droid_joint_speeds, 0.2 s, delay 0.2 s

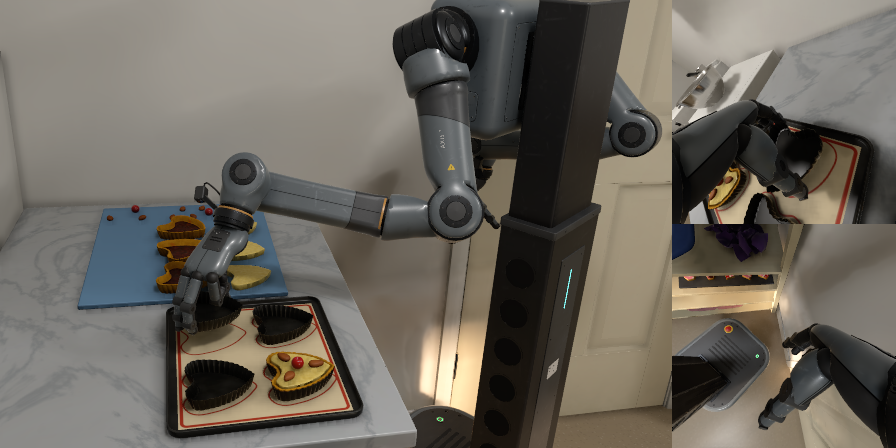R joints -55 11 -25 135 1 -75 1, 151 -183 782, -54 4 -84, 83 20 -52, 96, tips 17 -13 122, 29 106 123, 6 107 125, -18 107 121. L joints -30 12 34 116 -9 -87 73, 170 627 877, -1 -1 -100, 30 -95 0, 92, tips 17 8 123, 29 -101 124, 6 -100 125, -14 -42 56. Torso joints 728. Base. Camera -616 1225 1432, 60 -70 -38, -75 -67 4

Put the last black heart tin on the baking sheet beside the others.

[0.01, 0.00, 0.01, -0.01, 0.01, 0.00, 0.00, 0.00, 0.000, 0.000, 0.000, 0.000, 0.000, 0.000, 0.000, 0.000, 0.000, 0.000, 0.000, 0.000, -0.11, 0.10, -0.17, -0.13, 0.05, 0.13, 0.23, 0.19, 0.000, 0.000, 0.000, 0.000, 0.000, 0.000, 0.000, 0.000, 0.000, 0.000, 0.000, 0.000, 0.001, 0.000, 0.000, 0.00]
